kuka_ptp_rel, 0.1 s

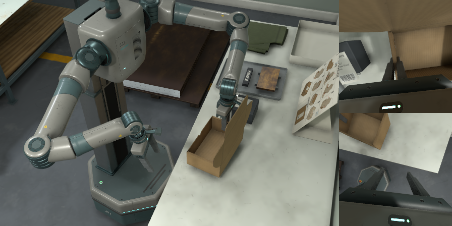R joints 53 74 -56 133 80 -80 40, 458 -333 980, 17 21 -96, 30 -94 -15, 84. L joints 86 24 -109 98 83 -71 78, 586 84 864, 0 0 -100, 3 -100 0, 9. Torso joints 765. Base. Camera 1109 -1143 2290, -40 58 -71, 84 53 -4

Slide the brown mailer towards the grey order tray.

R: PTP_REL {A1 -0.38, A2 0.09, A3 0.32, A4 -0.27, A5 0.24, A6 0.07, A7 8.05}
L: PTP_REL {A1 0.06, A2 2.43, A3 -0.97, A4 3.67, A5 -1.37, A6 0.35, A7 3.73}
L: GRIP(6.5)
